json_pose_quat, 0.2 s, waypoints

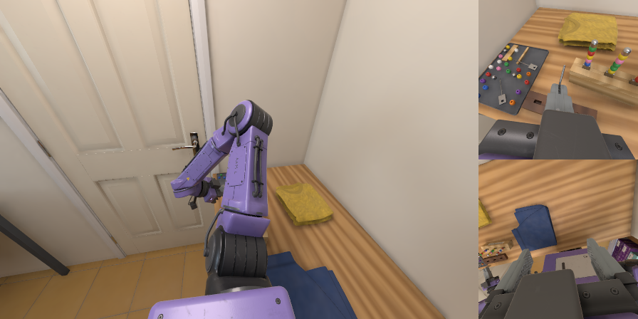R 356 46 496, 0 0 -100, 0 -100 0, 94. L 67 602 129, 77 33 -55, 26 -94 -20, 2. Base. Head 84 33. Camera 60 89 635, 9 83 -55, 99 -10 0
{"right": {"position": [0.356, 0.046, 0.496], "rotation": [0.001, -1.000, 0.000, 0.001], "gripper": 0.094}, "left": {"position": [0.067, 0.602, 0.129], "rotation": [0.149, -0.878, -0.074, -0.449], "gripper": 0.002}, "base": [0.000, 0.000, 0.000], "head": [1.466, 0.577]}

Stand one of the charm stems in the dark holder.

{"right": {"position": [0.355, 0.047, 0.496], "rotation": [0.000, -1.000, 0.000, 0.001]}, "left": {"position": [0.058, 0.568, 0.107], "rotation": [0.117, -0.844, -0.023, -0.523], "gripper": 0.000}}
